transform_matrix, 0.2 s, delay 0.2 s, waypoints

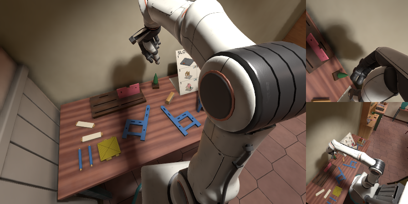R 637 76 309, -1 -37 -93, 87 45 -19, 21, tips 22 46 176, 34 88 178, 9 88 178, -14 57 94, -31 56 84. Base. Camera 17 149 726, 63 -7 -78, -10 -99 0
matrix: -0.491 0.871 -0.009 0.637 0.810 0.453 -0.373 0.076 -0.321 -0.190 -0.928 0.309; gripper: 0.021; thumb: 0.022 0.046 0.176; index: 0.034 0.088 0.178; middle: 0.009 0.088 0.178; ring: -0.014 0.057 0.094; little: -0.031 0.056 0.084
base: 0.000 0.000 0.000

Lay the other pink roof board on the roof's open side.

matrix: -0.486 0.866 0.114 0.636 0.728 0.474 -0.495 0.165 -0.483 -0.157 -0.861 0.257; gripper: 0.022; thumb: 0.021 0.046 0.176; index: 0.034 0.087 0.178; little: -0.030 0.056 0.084
base: -0.001 0.000 0.000
